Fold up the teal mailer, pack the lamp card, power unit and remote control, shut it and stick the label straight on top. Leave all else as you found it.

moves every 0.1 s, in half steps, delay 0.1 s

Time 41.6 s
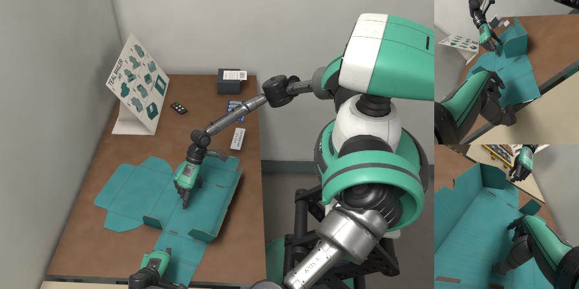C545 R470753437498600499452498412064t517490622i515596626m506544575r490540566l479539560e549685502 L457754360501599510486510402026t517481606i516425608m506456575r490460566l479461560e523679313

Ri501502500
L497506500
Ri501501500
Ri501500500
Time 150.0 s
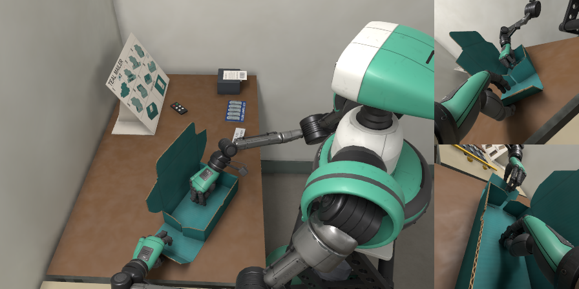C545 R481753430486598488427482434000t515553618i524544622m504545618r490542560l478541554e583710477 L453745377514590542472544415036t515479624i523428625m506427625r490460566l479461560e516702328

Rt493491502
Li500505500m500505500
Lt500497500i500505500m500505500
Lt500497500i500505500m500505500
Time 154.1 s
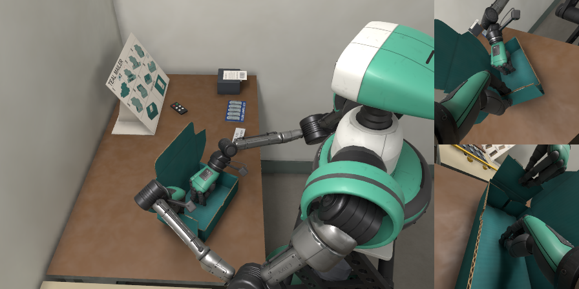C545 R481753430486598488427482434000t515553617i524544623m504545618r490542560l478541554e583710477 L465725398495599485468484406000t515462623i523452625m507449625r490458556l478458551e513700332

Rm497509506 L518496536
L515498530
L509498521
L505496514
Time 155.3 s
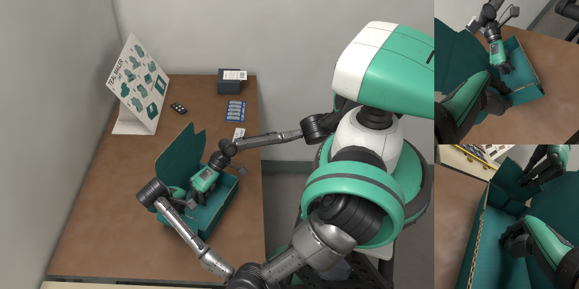C545 R481753430486598488427482434000t513552617i524544623m502552623r490542560l478541554e583710477 L462727394496599489468488406001t515465624i524450625m507448625r490458556l478458551e515700328

L473518449531500489500t500503500i500496500m500497500
L477502458527500491500t500510500i500487500m500488500r500502503l500502504
L482482470519500493500t500514500i501482500m500484500r500501506l500501503
L488468479513500496500t500517500i500479500m500481500r500501505l501502506
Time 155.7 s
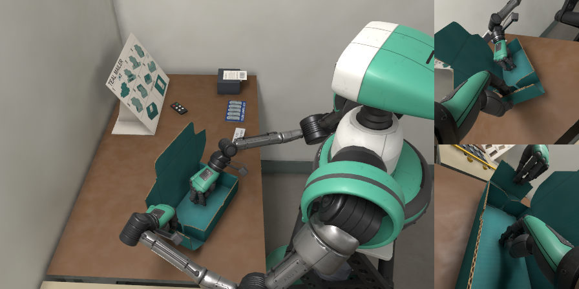C545 R481753430486598488427482434000t513552617i524544623m502552622r490542560l478541554e583710477 L457729385503599510468510406015t515471624i524442625m507440625r490459557l478459552e517700324

L490458481509500497500t500513500i500484500m499485500r500500503l501501502
L489460483509500497500t501506500r500500502l500500502
L493474490r500500502l500500502
Lm500499500r500500502
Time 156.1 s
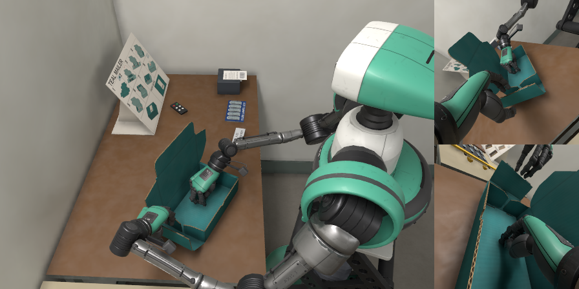C545 R481753430486598488427482434000t513552617i524544623m502552622r490542560l478541554e583710477 L456721381505598517469518407047t515485624i524423625m506422625r490460562l478460556e515699323

Lr500500502
Lr500500502l500500502
L497502497t500502500i500496500m500497500r500500502
L495502491504498499500t500505500i500494500m500495500l501500501
Rm501500500 L493502487509494497500r500500501
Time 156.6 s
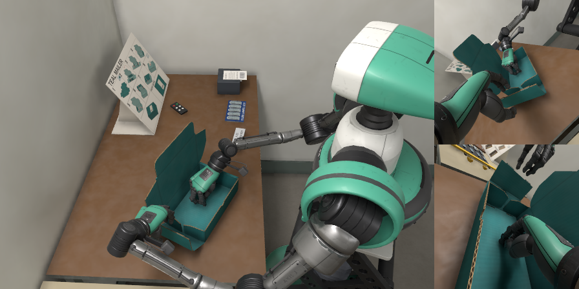C545 R481753430486598488427482434000t513552617i524544623m502552622r490542560l478541554e583710477 L456720381505598517469518407050t515485624i524421625m506421625r490460565l478460559e515699322

L492504483509492497500
L492504483509492497500
L490504484509492497500
L490504484510492496500
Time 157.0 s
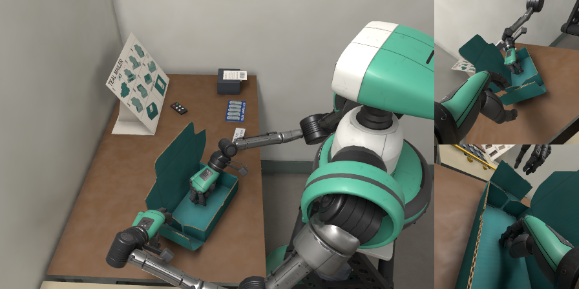C545 R481753430486598488427482434000t514551617i524544623m503552623r490542560l478541554e583710477 L454721378506597523474524406057t515489624i524417625m506417625r490460566l479460559e517700321

L492504483510494496500
L492506483510494499500
L493508484509494497500
L493514487507494499500
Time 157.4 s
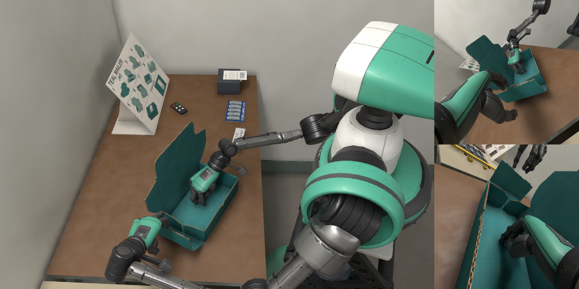C545 R481753430486598488427482434000t514551617i524544623m503552623r490542560l478541554e583710477 L453722375506595531479531407057t515489624i524417625m506417625r490460566l479460559e519700320

L494524494
L497536500500498500500
L500546503496498498500
L501546504494498500500
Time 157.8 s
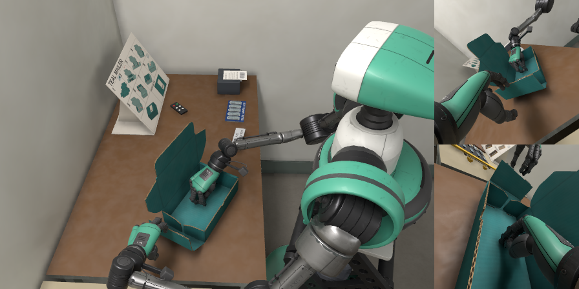C545 R481753430486598488427482434000t514551617i524544623m503552623r490542560l478541554e583710477 L452727374506594532481533407057t515489624i524417625m506417625r490460566l479460559e521702320

L500530503
L499512501
hold
hold
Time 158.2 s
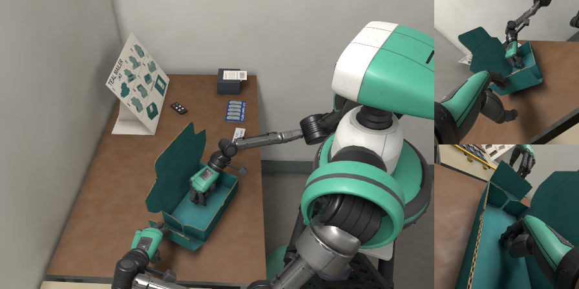C545 R481753430486598488427482434000t514551617i524544623m503552623r490542560l478541554e583710477 L453732374506595531482531407057t515489624i524417625m506417625r490460566l479460559e521702321

L508506520509502497500
L518510539517506498500
L523514550521508496500
L523512550520506495500
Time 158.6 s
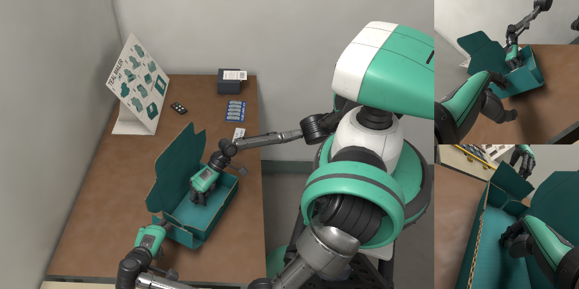C545 R481753430486598488427482434000t514551617i524544623m503552623r490542560l478541554e583710477 L456734380509592539479540411057t515490624i524417625m506417625r490460566l479460559e523705324

L523510550520506495500
L523506550516504496500
L523504550511504497500i500500501
L524502551509504497500
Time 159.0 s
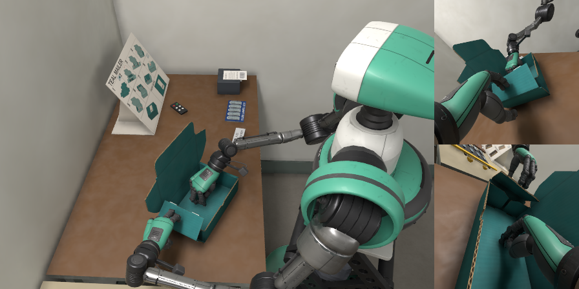C545 R481753430486598488427482434000t514551617i524544623m503552623r490542560l478541554e583710477 L461735391513586549478550416057t515490624i524417625m506417625r490460566l479460559e525708329

L524502551506506497500
L523504550504504499500
L520504541503504500500
Rm500499499 L515504530504502499500
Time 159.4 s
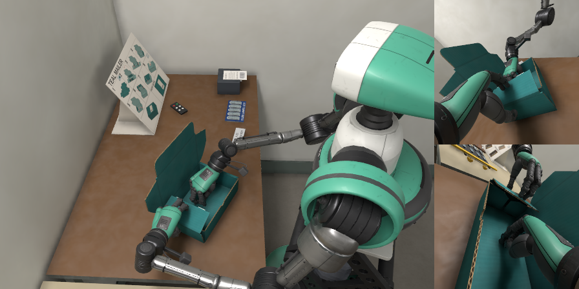C545 R481753430486598488427482434000t514551617i524544623m503552623r490542560l478541554e583710477 L467735401515585551476553419058t515490624i524417626m506417625r490460566l479460559e528710333

L507502516
L501502507
Rt495494502 Lt500498501
hold
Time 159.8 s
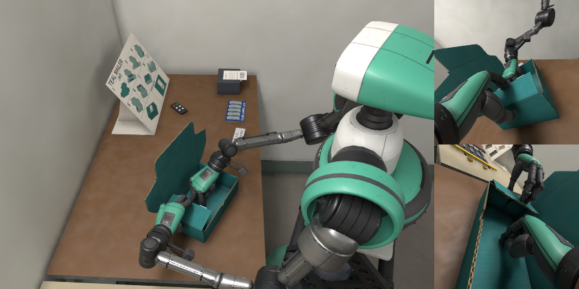C545 R481753430486598488427482434000t514551617i524544623m502552622r490542560l478541554e583710477 L468735403516584552476555420059t515491624i524417626m506417625r490460566l479460559e528711334

L499502501497502500500i500501499m500503500
L500504508486506505500t500500499i500507499m500508500
L501506516473510509500t500501500i500511500m500512500
L502508517467512512500i500512500m500512500
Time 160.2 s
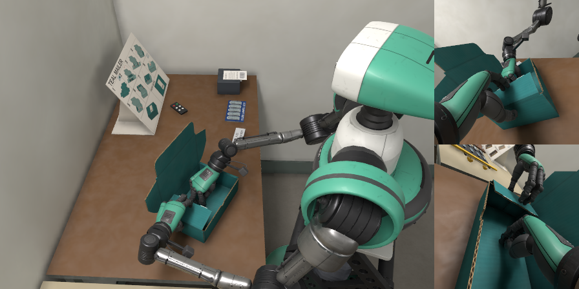C545 R481753430486598488427482434000t514551617i524544623m502552622r490542560l478541554e583710477 L468736404515589544471546416053t515491624i524423625m506423625r490460566l479460559e526710334

L503510514464512512500i500512500m500512500
L503514509464510512500t500499500i500513500m500513500
Rm501500499 L503516506464510515500t500499500i500512500m500499500
L503516503464510515500t500492500i499501499m500502498
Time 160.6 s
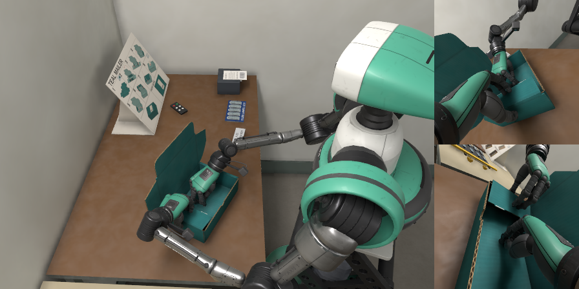C545 R481753430486598488427482434000t514551617i524544623m503552622r490542560l478541554e583710477 L469739405508598519461521410041t515492625i524438626m506435626r490460566l479460559e521707334

L501516501464508515500r500500499l500500499
L500516500469506513500t500489499i500499499m500506499r500500498
L500516500476504512500t500493499i500504499l500500498
L499512499483502508500t500494499i500504500m500507499r500500498
